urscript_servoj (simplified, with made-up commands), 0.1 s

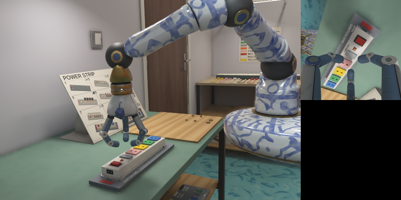R joints -76 56 -47 77 42 65 24, 427 420 83, 0 -1 -100, 100 0 0, 38, tips 0 -27 133, 23 13 133, -23 13 133. Torso joints 499. Base. Camera 10 1021 348, 47 -86 -19, -88 -47 -4
servoj([-1.3244, 0.9794, -0.8277, 1.3435, 0.7296, 1.1406, 0.4201])
rq_move(187)
set_thumb([0.000, -0.027, 0.133])
set_index([0.023, 0.013, 0.133])
set_middle([-0.023, 0.013, 0.133])
set_torso([0.499])
set_base([0.000, 0.000, 0.0000])

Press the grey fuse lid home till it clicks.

servoj([-1.3570, 0.9315, -0.8721, 1.3695, 0.7196, 1.1785, 0.4148])
rq_move(140)
set_thumb([0.000, -0.040, 0.143])
set_index([0.036, 0.020, 0.144])
set_middle([-0.037, 0.022, 0.144])
